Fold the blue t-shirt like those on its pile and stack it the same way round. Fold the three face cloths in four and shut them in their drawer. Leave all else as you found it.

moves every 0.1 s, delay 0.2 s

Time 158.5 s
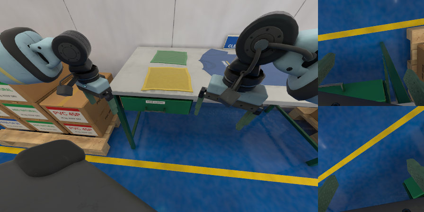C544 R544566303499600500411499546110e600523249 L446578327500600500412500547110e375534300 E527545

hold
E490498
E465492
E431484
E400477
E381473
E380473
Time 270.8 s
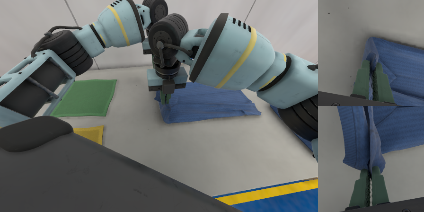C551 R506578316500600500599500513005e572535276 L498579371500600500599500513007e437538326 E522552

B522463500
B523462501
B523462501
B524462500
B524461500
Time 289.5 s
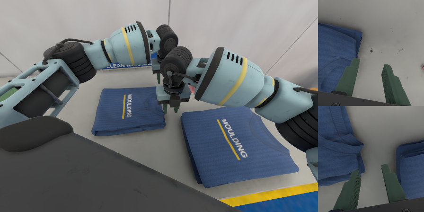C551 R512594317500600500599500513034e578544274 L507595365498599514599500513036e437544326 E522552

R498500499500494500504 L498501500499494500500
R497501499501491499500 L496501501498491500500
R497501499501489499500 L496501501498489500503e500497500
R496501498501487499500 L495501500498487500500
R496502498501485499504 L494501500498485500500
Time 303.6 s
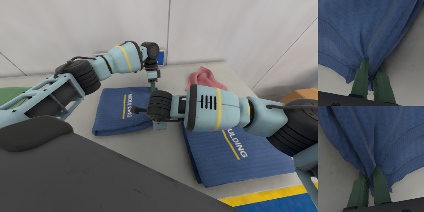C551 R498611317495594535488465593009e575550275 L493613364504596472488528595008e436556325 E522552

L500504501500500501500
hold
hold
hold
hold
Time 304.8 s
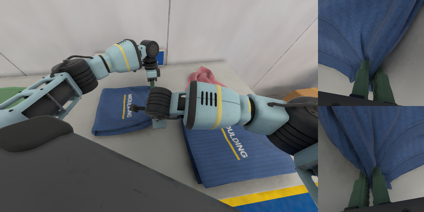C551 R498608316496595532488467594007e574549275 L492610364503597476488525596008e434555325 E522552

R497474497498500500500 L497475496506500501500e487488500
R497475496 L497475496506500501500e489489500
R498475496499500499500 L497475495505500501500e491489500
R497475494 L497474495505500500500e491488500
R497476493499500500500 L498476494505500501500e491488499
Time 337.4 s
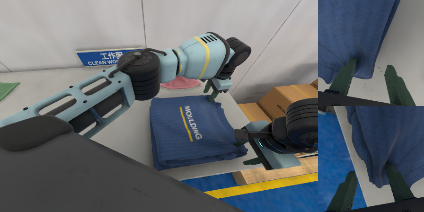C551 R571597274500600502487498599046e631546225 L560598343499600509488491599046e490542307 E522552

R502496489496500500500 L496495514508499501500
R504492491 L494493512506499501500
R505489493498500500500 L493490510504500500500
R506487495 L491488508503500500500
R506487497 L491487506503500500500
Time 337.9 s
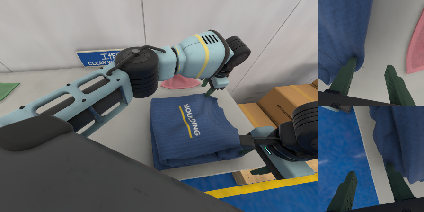C551 R572595268501600495487505599046e632545223 L558596350497597523487477597046e489540308 E522552

R506488500 L491488503
R507489501 L491488502
R508489502501500500500 L491489501
R508489502 L492489501
R508489502502500500500 L492489501499500500500
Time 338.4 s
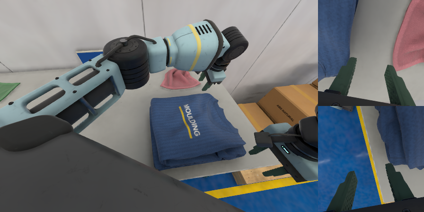C551 R575589267501600494487506599046e633543220 L554589353497596527488473596046e482537313 E522552

R509489502e501492494 L491489500
R510489502501500500500e502492493 L491489500e489490504
R510489503501500500500 L491489500499500500500
R511490504501500500500 L491488500
R512490504501500500500 L490489500
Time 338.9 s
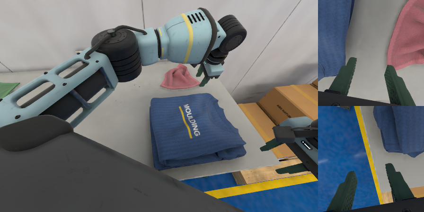C551 R581582268501600497487503599046e635539215 L549582354498597526487474596046e476532316 E522552

R512489504 L490488500
R512490504501500500500 L489488500499500500500
R512491505502500500500 L490489499
R512492505 L491490499
R510493504 L493492499
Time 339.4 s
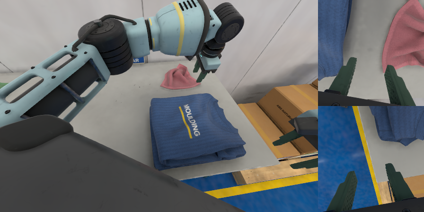C551 R586577270500600498487502599046e635538213 L544577354498597524488475596046e471529318 E522552

R507495503 L495495499499500500500
R503497502 L498497499
hold
R500500500 L500500500
hold
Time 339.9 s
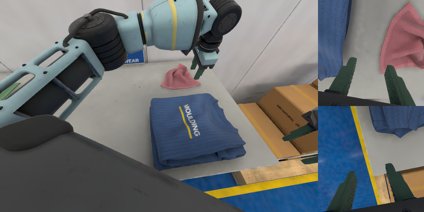C551 R591574272500600500487501599046e636537211 L540573353498597523487476596046e468528319 E522552

B500500501
B504497508
B511492522
B519486539
B526481553
B531477562
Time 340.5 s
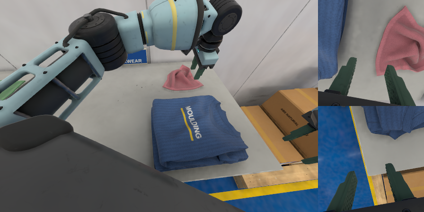C551 R591573272501600500487500599046e635537209 L541573353498597524487476596046e469528320 E522552

B534476568
B535476570
B533477567
B529479560
B524483550
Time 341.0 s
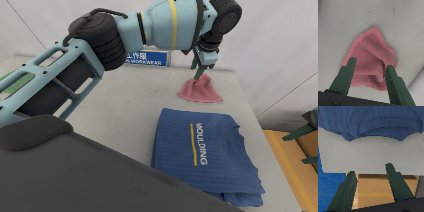C551 R591574272500600499487501599046e633537206 L540573353498597523487476596046e469528319 E522552

B518487537
B510493520
R499499499501500500500
hold
hold
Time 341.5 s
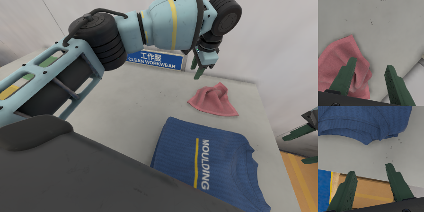C551 R591574272500600499487501599046e635537210 L540573353498597523488477596046e467528319 E522552

hold
hold
hold
hold
E499499
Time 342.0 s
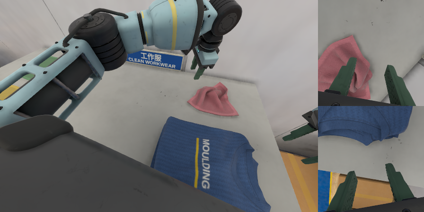C551 R591574272500600500487500599046e635537211 L540573353498597523488477596046e468528319 E522552

E484500
E457500
E431500
E419500
E430500
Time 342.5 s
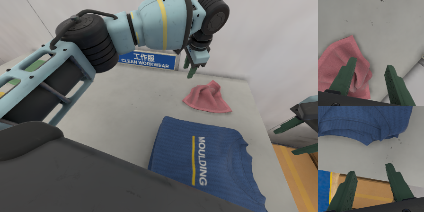C551 R587574281500600500478500597046e637537224 L528573356495597523478476595046e459528316 E516552

hold
hold
hold
hold
hold
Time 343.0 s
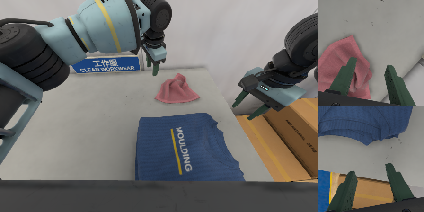C551 R570574303500600500451500587046e634537262 L492573359489597521453476585046e438528301 E500552

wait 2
R499500503500501500500 L501501500499503500500
R498500507500502500500 L502502499499506500500
R498501511500503500500 L503504499499509500500
R497502514500504500500 L503505499498512501500
R496503516500504500500 L504506499497514501500
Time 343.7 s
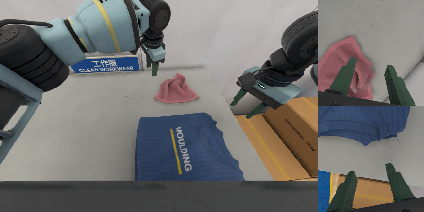C551 R569574304500600500452500588046e633537264 L493573359490597520456477587046e437528301 E500552

R496504518500505500500 L504507498497515500500
R496505520500505500500 L504507498497515500500
R495505520500505500500 L504508498497515500500
R494506520500505500500 L504509498497515501500
R495507520501505500500 L503510499497515501500
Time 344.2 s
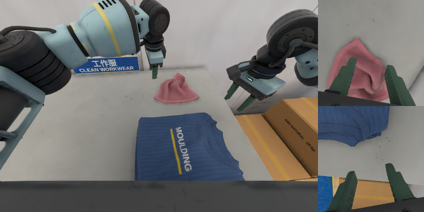C551 R567576315500600500460500592046e628538271 L495577358494598517483482597046e437531301 E500552

R495508520501505500500 L503510499497516500500
R494508521500505500497 L503510498497516500497
R493509521500505500500 L503511498498515500500e501502501
R494509521501505500500 L503511499498515500500
R495510521501502500500 L502511499497513501500
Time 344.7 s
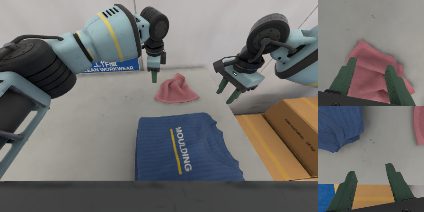C551 R564579324500600500469500595046e623539276 L496582357498599513509487599043e438534301 E500552

R494511522500498500500 L502513498497510500500
R493512523500494500500 L502514499497507500500
R492514523500492500500e485502512 L501514499497506500500
R493516523500492500500 L502514499497506500500
R493518524501492500500 L502516498498505500500
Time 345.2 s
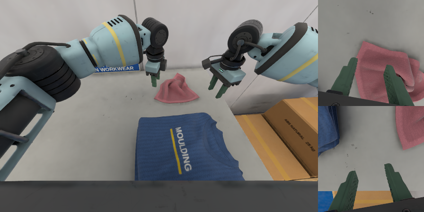C551 R560586337500600500467500594043e614542284 L498590356500600507531493595043e440538302 E500552

R492520524501492500500 L502517498498505500500
R492521524500492500500 L501518499497506500500
R493520523500493500500 L501516500497505500500
R493519521501494500500 L501515499498504500500
R494516516501495500500 L501512499499504500500
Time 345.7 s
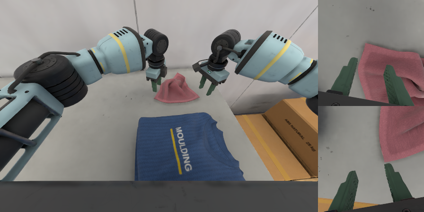C551 R557595349500600499455501589043e606545289 L498597355500600503540497592043e442542301 E500552

R495511512500496500500 L501509499499503500500
R498506507 L500505500
R500502502500499500500
R500500500 L500500500
hold
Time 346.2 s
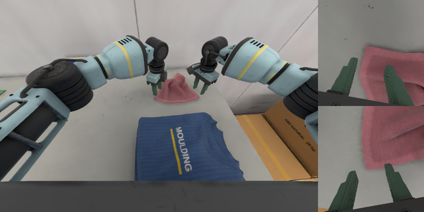C551 R554602357500600499447501585043e598548293 L499603355500600500546500589043e443545301 E500552

hold
hold
R500499500
hold
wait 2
R500502500501501501500 L500502500
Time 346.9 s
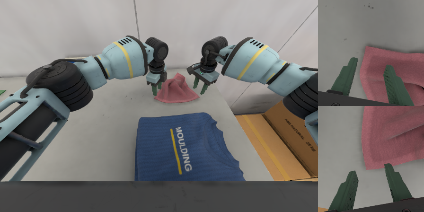C551 R554602357500600500447500585043e598547293 L499603355500600500545500589043e443545301 E500552

R501505501502501501500 L500505499501500500500
R501508502502502501500 L500509499502500499500
R500510502502502501500 L500510499502500498500
R500512501503503501500 L500512499502500499500e493503499
R501513501503503502500 L500513500503500499500
R501513501502502502500 L501513500503500499500
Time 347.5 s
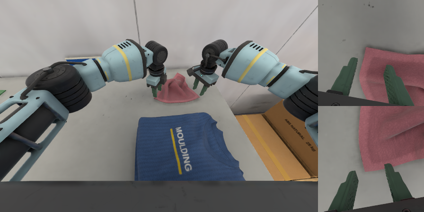C551 R554605358499600502449497586043e599549292 L499606355502600502546497589043e441547301 E500552

R500513501502502501500 L500513500502500499500
R499512501 L500512500501500499500
R500511500 L500511500
R500509500 L500509500
R500507500 L500506500
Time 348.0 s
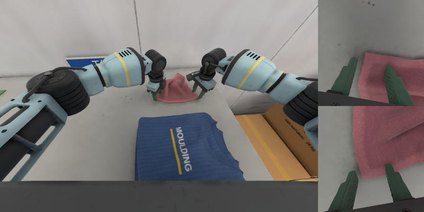C551 R554612358497600507453493588043e601553291 L499613355503600506545493589043e439550301 E500552

L500504500
hold
hold
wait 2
R500501501500500501497 L500501501501500500497
R499501502501500501500 L500501502501500499493
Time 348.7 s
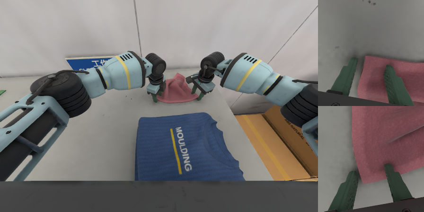C551 R554615358497600507453492588043e601554291 L499616355503600507545493589043e439552301 E500552

R499501502501500500494 L501501502
R499501502501500500490 L501501502501500499495
L501501502
R499500502501500501497 L501501502501500500496
L501501502501500500500
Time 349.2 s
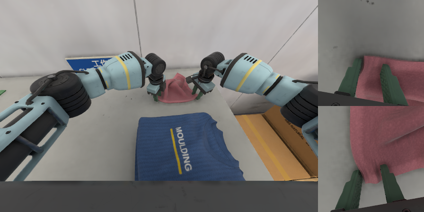C551 R554615359496600508453491588030e601554291 L499616355504600508545491589031e439552301 E500552

R499501502502500501496 L501501502502500499496
R499501502 L501501502
R499501502502500501496 L501501502502500499496
R499501502502500501500 L501501502502500499500
R500500502502500501496 L501501502502500499496
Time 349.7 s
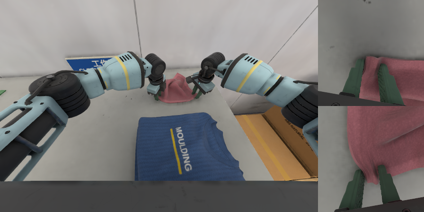C551 R553615360495599511453488588023e601555291 L500616356505599511545488588024e438552301 E500552

R499501502502500501500 L501501502502500499500
R499501502503500502496 L501501502503500498496
R499501502504500502500 L501501502504500498500
R499500502504500502497 L501501501504500498497
R499501502505500503500 L501501502505500497500
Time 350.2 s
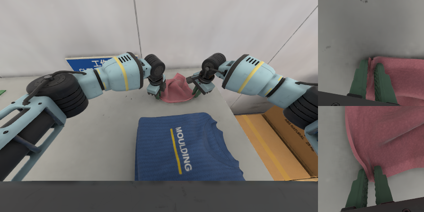C551 R553615361492599515454483587012e603555290 L500616357508599515545483588012e436552301 E500552

R499501502505500503500 L501501502505500497497
R499501502504500502500
L500502501501500500503
hold
R500502501500500500495 L499502500500500500495
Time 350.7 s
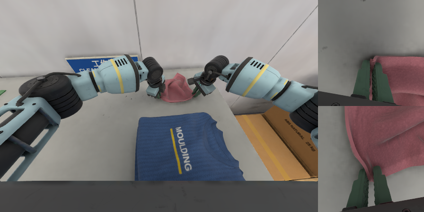C551 R553614361488597523454474585010e607556287 L501616358512597523544475586006e432553301 E500552

R500502501500500500495
R499501501
hold
hold
R500501501500500500490
hold
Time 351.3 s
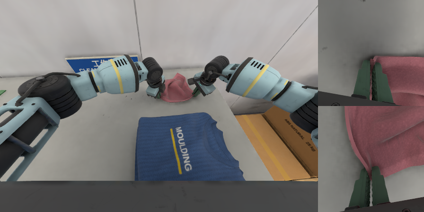C551 R552615361488597523455474585005e607556287 L501616358512597523544474586005e432553301 E500552

hold
R500496501500502500500 L499497501500498501500
R501491502500503499500 L498491501500495501500
R502485502501505499500 L497485500500493502500e501487501
R503480501501506498500 L496480500500491502500
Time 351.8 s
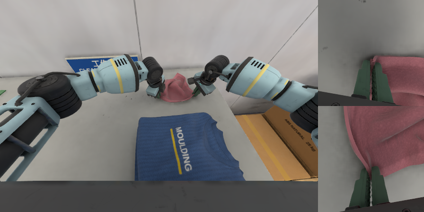C551 R553613361489597523456474586005e607556287 L500615358511597523542474587005e432553300 E500552

R503477501501507498500 L495477500500489502500
R503476501500508498500 L495476499500487502500
R502475502500508498500 L494474499501487503500
R501475501500508498500 L494475499501488503500
R501475500501508499500 L495475499500490501500
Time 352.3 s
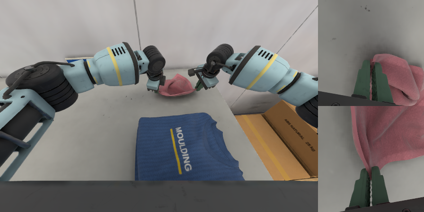C551 R554602362495597525466475591005e607551288 L498604358502597525526475593005e432546301 E500552

R500475499500507501500 L495475498500491499500
R499475498500506501500 L495474498500492498500e495485500
R498475498500506501500 L495475497500493498500e494484499
R497475497500506502500 L494475496500493498500
R496474496500506502500 L494475495500492498500
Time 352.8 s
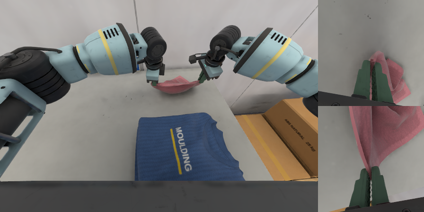C551 R554589362498597526478474594005e606545289 L495590357498597526509474596005e431538301 E500552

R496476495500506501500 L494477494500492498500
R496476496500506501500 L494476495500493499500
R496476496500505502500 L494476495500494499500
R496476496500504502500 L494476494500495499500
R496475495501503501500 L494475494501497499500
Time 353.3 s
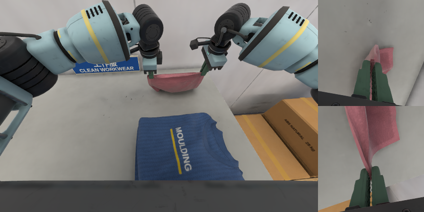C551 R552574359498597526490474596005e605538290 L492575354498597526495474596005e427531300 E500552

R496476494502501500500 L494476494502498500500
R495476494502500500500e501495499 L493476494502499501500e492485496
R495476494502500500500e499485499 L493476494502500500500e491484495
R495476494502500500500 L493476493502500500500
R494474493503501500500 L493475493502499500500
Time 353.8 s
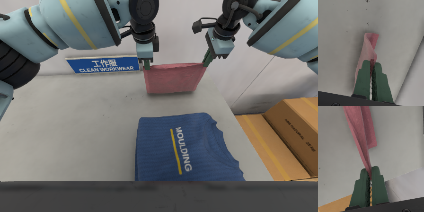C551 R549562356497596528492472596005e605533289 L489563351498596529492471595005e424525299 E500552

R494478492502501500500 L493478492502499501500
R494477493502500500500 L493477492502500501500
R494479493502500500500 L493479492502500501500
R494481493 L493481493
R496485494501500500500 L495485494501500500500
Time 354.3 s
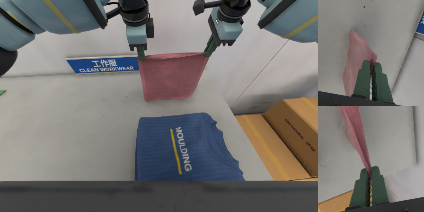C551 R546549352497595532492468594005e604526289 L485550347497595532492468594005e420519297 E500552

R497488496501500500500 L496489496501500500500
R498494498 L498494498
L499498500
hold
hold
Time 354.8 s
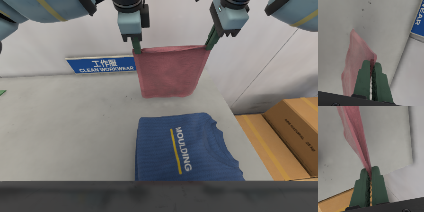C551 R544543350497594533492466594005e603522289 L483544345497594534492466594005e418515295 E500552

hold
hold
hold
hold
hold
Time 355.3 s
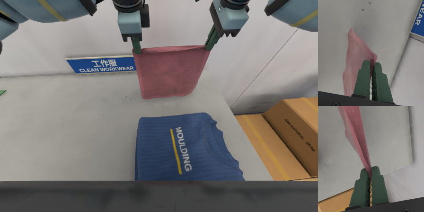C551 R544543350497594533492466594005e603522289 L483544345497594534492466594005e418515295 E500552

hold
hold
hold
hold
hold
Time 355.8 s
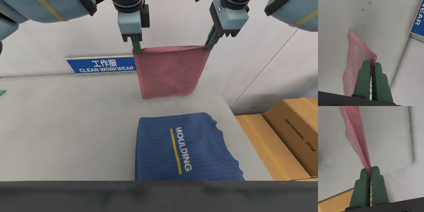C551 R544543350497594533492466594005e603522289 L483544345497594534492466594005e418515295 E500552

hold
hold
hold
B499502500
B499503500
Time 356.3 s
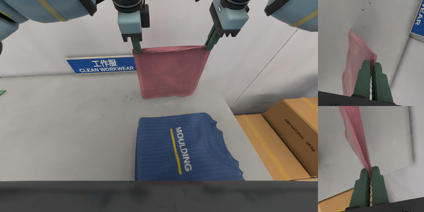C551 R544543350497594533492466594005e603522289 L483544345497594533492466594005e418515295 E500552

B499505500
B498507501
B497510501
B497512501
B497514501
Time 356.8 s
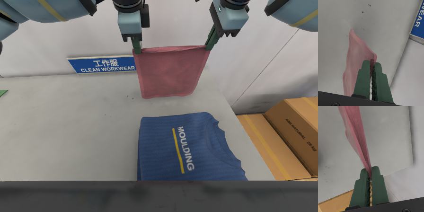C551 R544543350497594533492467594005e603522289 L483544345497594533492466594005e418515295 E500552

B496515501
B495517501
B494519501
B494521501
B494522502
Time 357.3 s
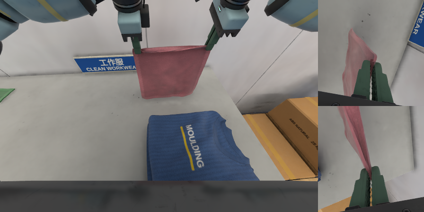C551 R544543350497594533492467594005e603522289 L483544345497594533492466594005e419515295 E500552

B494524502
B493526502
B492528502
B492529502
B492530502
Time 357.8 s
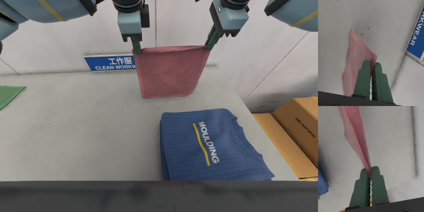C551 R544543350497594533492467594005e604522289 L483544345497594533492466594005e419515295 E500552

B492532502
B491533502
B490534502
B490535503
B490536503
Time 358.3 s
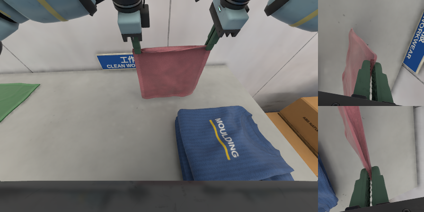C551 R544543350497594533492467594005e603522289 L483544345497594533492466594005e418515295 E500552

B490537503
L499500500 B490538503
B490539503
B489539502
B489540502
